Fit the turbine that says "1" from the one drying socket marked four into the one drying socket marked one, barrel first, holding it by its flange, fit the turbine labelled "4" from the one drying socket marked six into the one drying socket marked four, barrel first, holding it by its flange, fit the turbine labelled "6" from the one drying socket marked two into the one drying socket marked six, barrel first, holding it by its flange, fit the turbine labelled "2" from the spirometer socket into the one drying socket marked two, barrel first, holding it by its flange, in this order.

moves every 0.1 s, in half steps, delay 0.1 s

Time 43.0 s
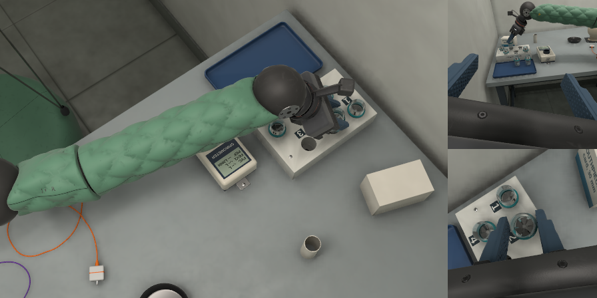C567 R555752365560578517527500404035e402721318 L450708486553507416419531451110e303752534

R498498499
R498500499
R497506500
R497508500
hold
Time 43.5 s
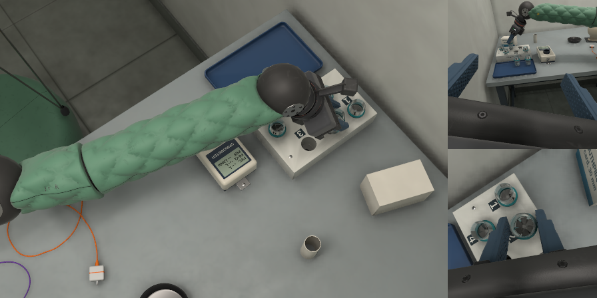C567 R555753365558580516527500404035e403720319 L450708486553507416419531451110e303752534

hold
hold
R498506499
R498516499
R498522499
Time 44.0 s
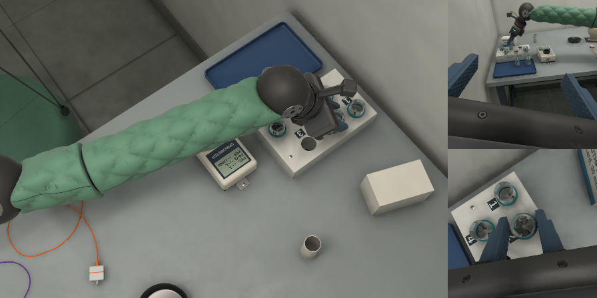C567 R555755366558580516527500404035e403720319 L450708486553507416419531451110e303752534

R498522499
R497520498
R497512498
R497506498
R498502499500500500517
